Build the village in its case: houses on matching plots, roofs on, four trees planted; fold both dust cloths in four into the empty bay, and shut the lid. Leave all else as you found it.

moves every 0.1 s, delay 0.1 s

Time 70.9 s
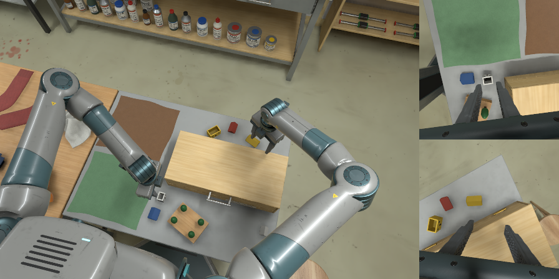C567 R547778368499600499568500427074e581681298 L444785317500600500524500597035e383683366

R497539540501486499500 L497485502
R497549524 L497486502500500500496
R498550511 L497487501
R499547503 L497489501
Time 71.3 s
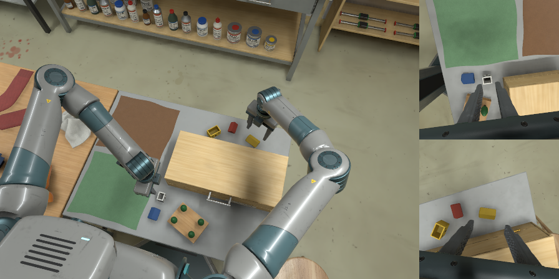C567 R546787381499600499578500437074e573688306 L443781318500600500524500597031e382680366

R499538500 L498490500
R500529499 L498493500e498491500
R499518499
hold
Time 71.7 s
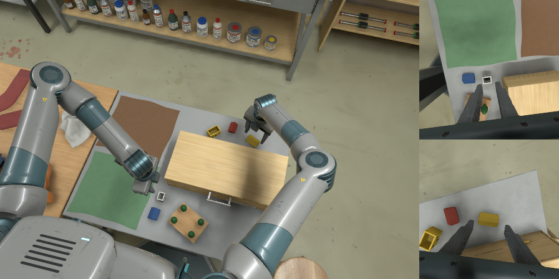C567 R546800382500600500578500438074e569697308 L442778319500600500524500597031e381677366

hold
hold
hold
hold
